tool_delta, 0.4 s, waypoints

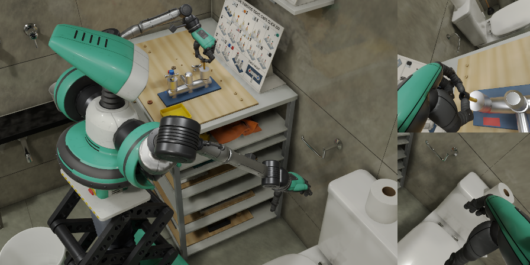R 233 1113 930, 0 100 0, 78 0 63, 96, tips 15 -12 123, 21 106 124, 4 106 125, -13 107 122, -28 104 102. L -12 1066 1639, 1 100 0, -79 1 62, 5, tips 18 -32 106, 18 -60 108, 7 -45 63, -10 -43 56, -22 -42 51. Base. Camera 2045, -2 67 75, 100 4 0

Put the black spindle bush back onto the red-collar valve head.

R499499499500500500500 L500500511500500500495t500496498i501506497m500500500r500500500l501500500 B500500500
